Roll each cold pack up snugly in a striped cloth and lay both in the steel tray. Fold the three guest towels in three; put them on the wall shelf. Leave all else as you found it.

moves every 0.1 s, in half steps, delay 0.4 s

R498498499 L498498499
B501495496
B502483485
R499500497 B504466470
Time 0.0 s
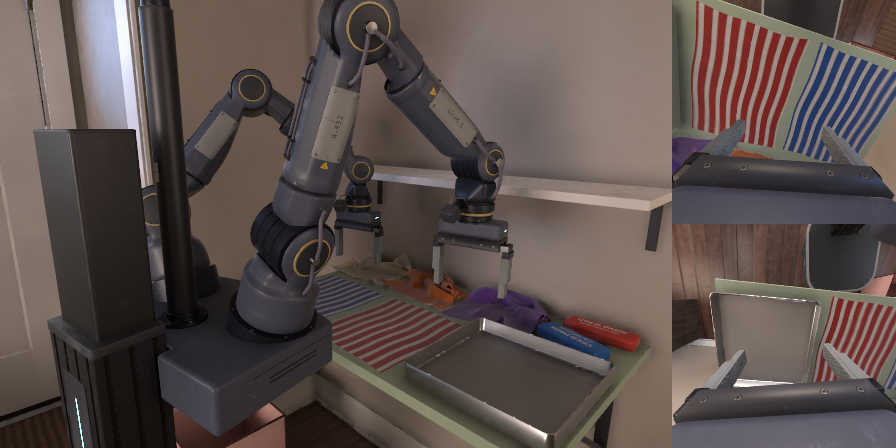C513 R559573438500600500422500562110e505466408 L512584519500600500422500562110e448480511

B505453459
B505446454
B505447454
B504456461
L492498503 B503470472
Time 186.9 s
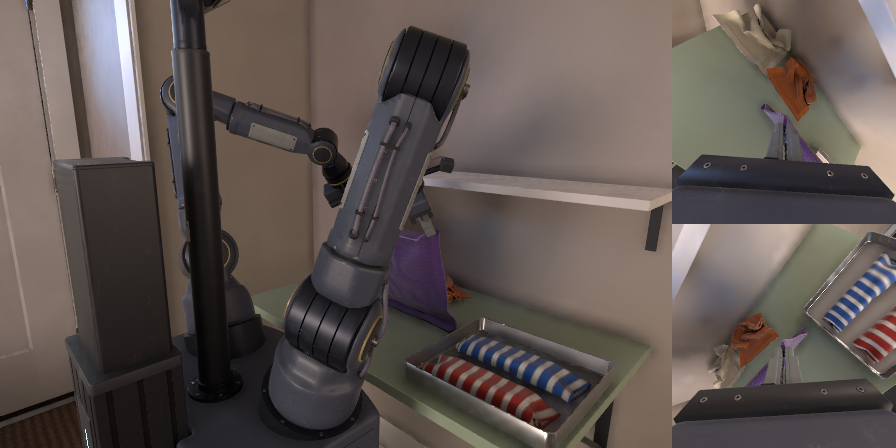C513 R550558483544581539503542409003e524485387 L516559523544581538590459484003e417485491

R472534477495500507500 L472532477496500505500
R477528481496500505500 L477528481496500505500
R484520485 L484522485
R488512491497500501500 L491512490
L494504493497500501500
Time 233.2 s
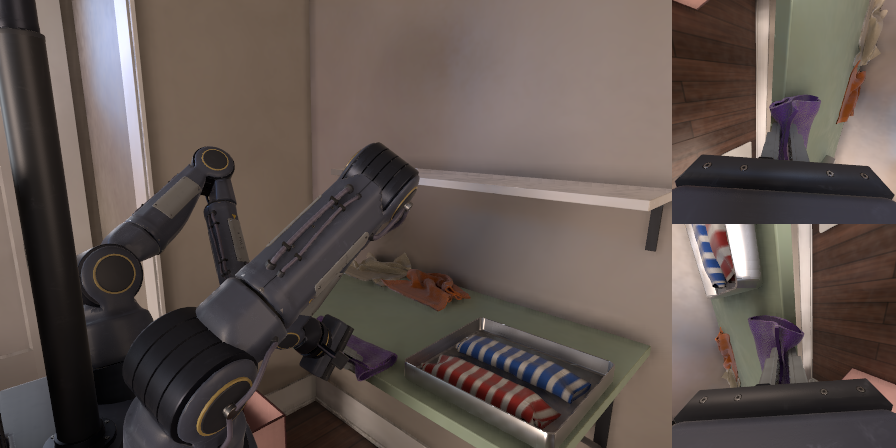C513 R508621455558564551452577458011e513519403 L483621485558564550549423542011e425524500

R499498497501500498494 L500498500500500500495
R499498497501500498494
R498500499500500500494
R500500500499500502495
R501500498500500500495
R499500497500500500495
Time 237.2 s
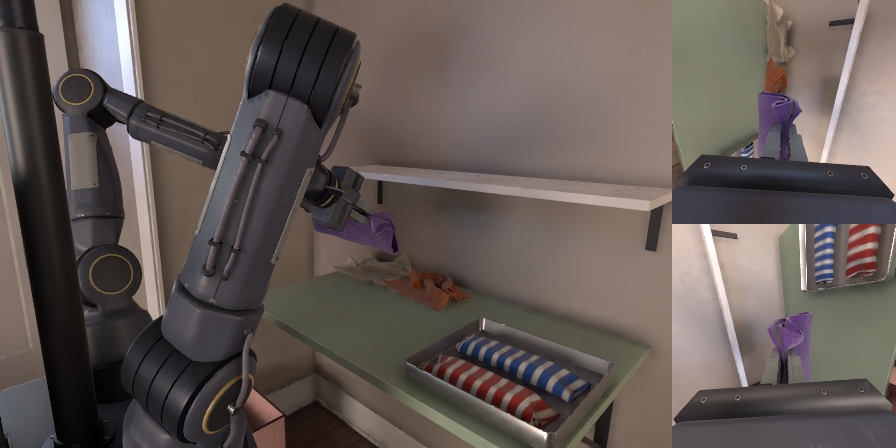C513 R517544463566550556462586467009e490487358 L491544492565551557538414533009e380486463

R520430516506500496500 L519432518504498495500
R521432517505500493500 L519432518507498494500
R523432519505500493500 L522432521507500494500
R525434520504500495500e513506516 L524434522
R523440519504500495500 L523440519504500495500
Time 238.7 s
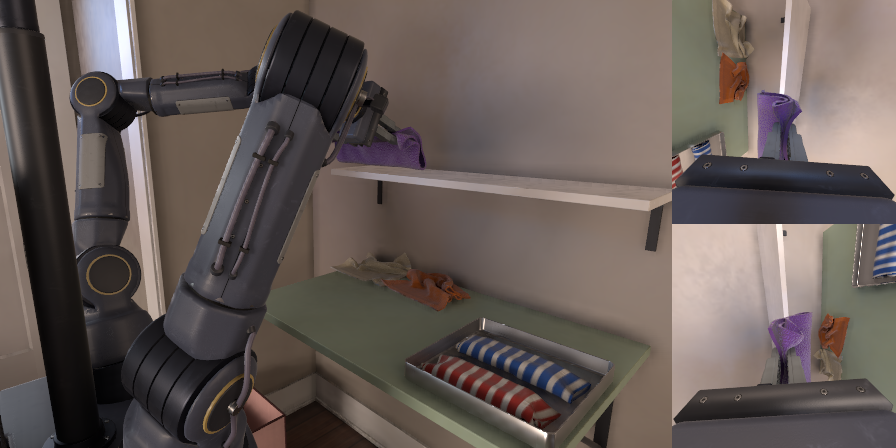C513 R530505474569542559469591472009e492488361 L504506503569541560531409527009e386487466

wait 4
B501501500
B508505500
B519511500
B530519500
L502504507501500498500 B539525500
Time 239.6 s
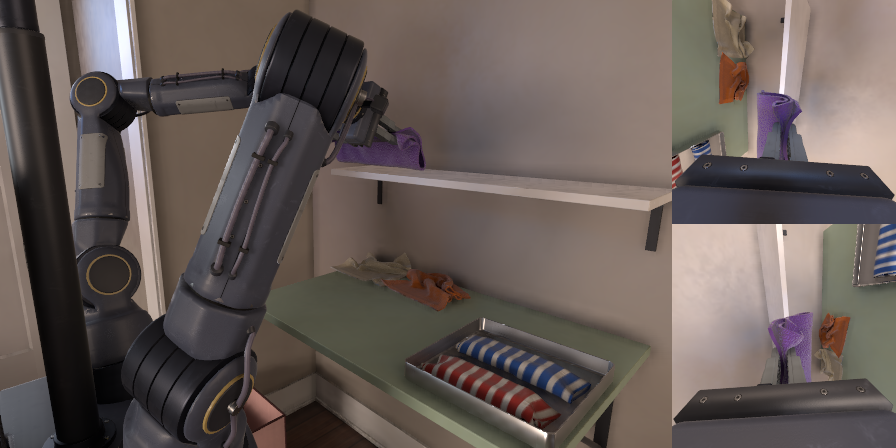C513 R529505474569541559469591473009e492488361 L504505503569541560531409527009e386487466

B546529500
B552532500
B556534500
B556534500
B554534500
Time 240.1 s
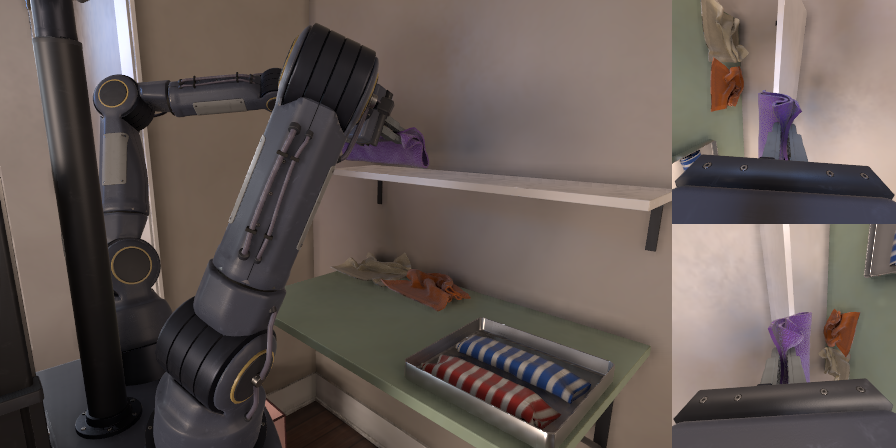C513 R534505489569541559469591473009e496488374 L509505518569541560531409527009e390487479

L496494494 B551532499
B544527499
B537523500
B526517500
B516510500
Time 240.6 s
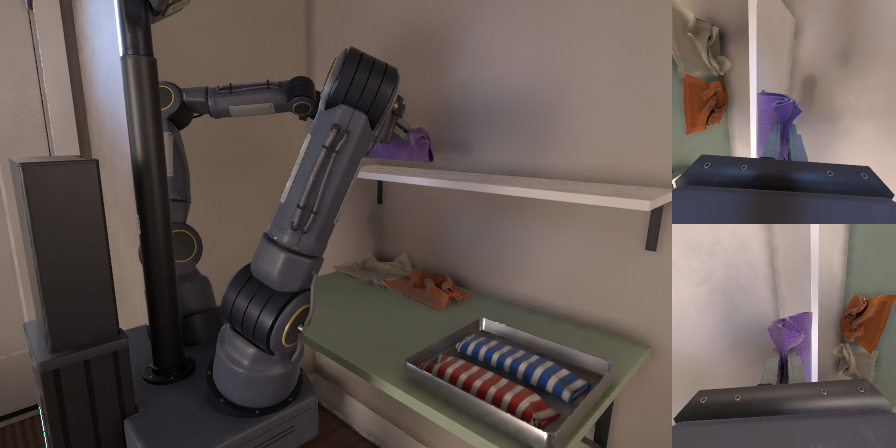C513 R545506522569541559469591473009e506488405 L519506551569541560531409527009e400487511

hold
hold
hold
R500500500501500498500
hold
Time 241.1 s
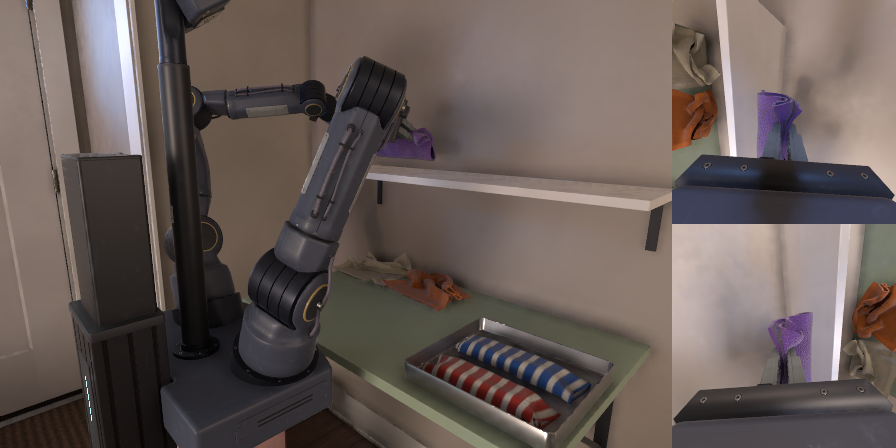C513 R549505538569541559469591473009e511487424 L524506568569541560531409527009e405487530

hold
hold
hold
hold
R499498504 L499498504
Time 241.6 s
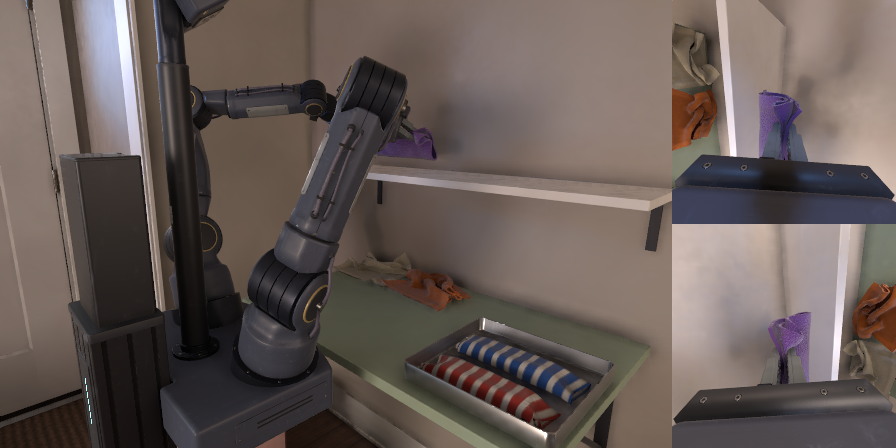C513 R550505538569541559469591473009e512488425 L524505567569541560531409527009e406487530

R498498510 L498498510
R500500522 L500500523
R501500532 L500498534
R501498543 L499500542
R501498548 L499500547
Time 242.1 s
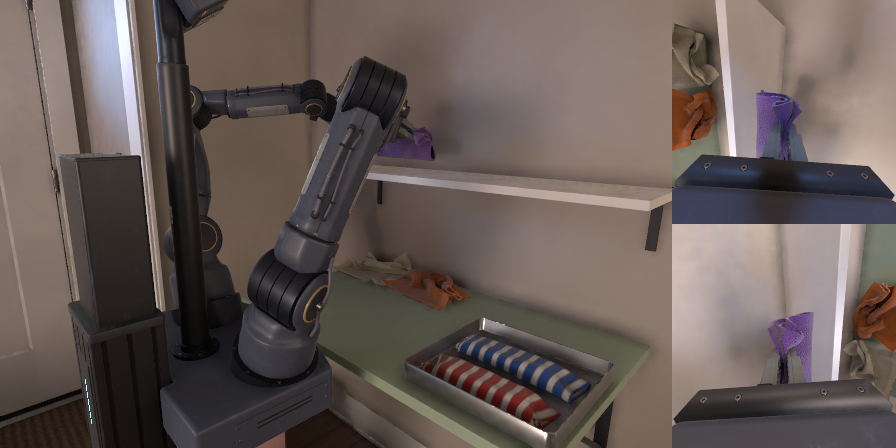C513 R549505538569541559469591473009e512488425 L524505568569541560531409527009e406487530

R503500548 L501500549
R503500548 L503500548
R504500546503500499500 L503500548
R505500544 L504500546
R506502545 L505500544
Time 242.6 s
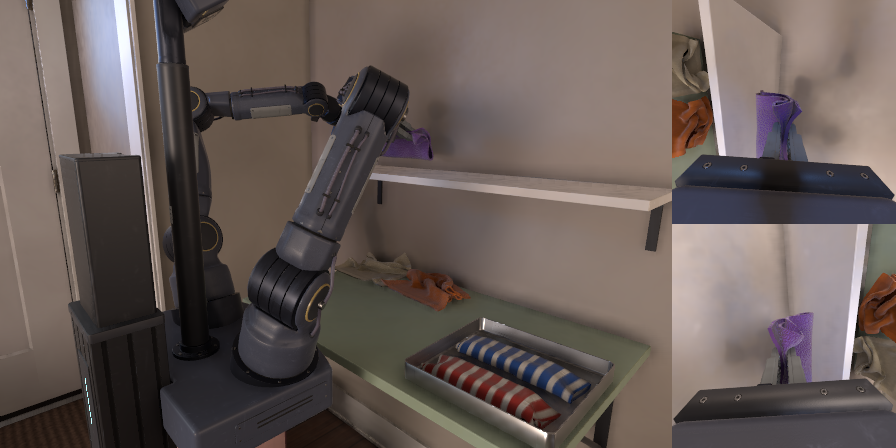C513 R550506549569541559469591473009e514490435 L525506578569541560531409527009e407488532

R506502545 L506502547
R508504546 L508502548
R510504547 L509504548
R513506552 L511506551
R514510554 L514512554
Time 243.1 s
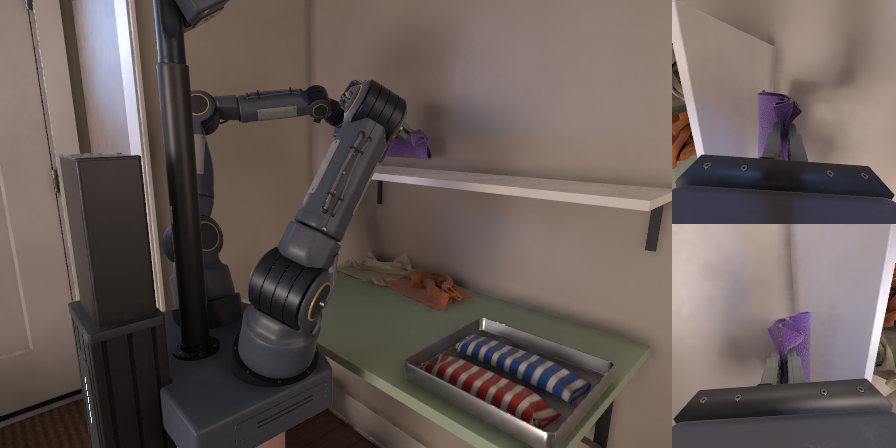C513 R552507562569541559469591473009e515494448 L526507591569541560531409527009e410490537

R514516552 L514516554
R516518549 L513518550
R511518538 L509518538
R508520524 L507518526
R503524510499500502500 L503524510499500502500
